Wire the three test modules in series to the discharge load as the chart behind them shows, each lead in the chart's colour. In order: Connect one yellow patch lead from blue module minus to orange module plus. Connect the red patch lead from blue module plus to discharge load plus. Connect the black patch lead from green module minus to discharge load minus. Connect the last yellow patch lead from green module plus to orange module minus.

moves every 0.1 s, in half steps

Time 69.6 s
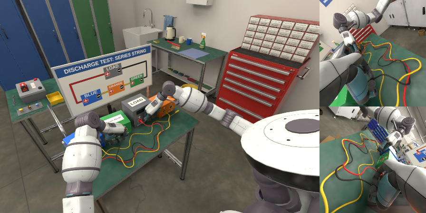C537 R486682454482595523423501437000t526546633i529569636m509556578e615669440 L440680403494599508421500438000t524457633i527430635m509444579e439664283

L500500503507500507500
L499498507516500512500
L498498509519498515500
L498498509519498515500
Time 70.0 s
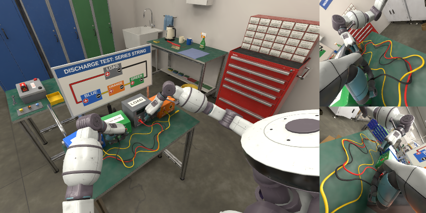C537 R486682454481595523423501437000t526546633i529569636m509556578e615669440 L440680404487598517422500438000t524457633i527430635m509444579e439666280

L496500507
L493502507504500504500e497496497
L492502509
L493500507
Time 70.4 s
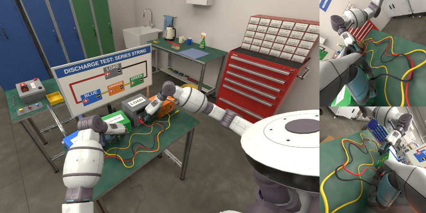C537 R486682454482595523423501437000t526546633i529569636m509556578e615669440 L438680406482596522422499437000t524457633i527430635m509444579e439666279

L497500506
L499500504501500501500
L497500503503500503500
L499500501506500503500
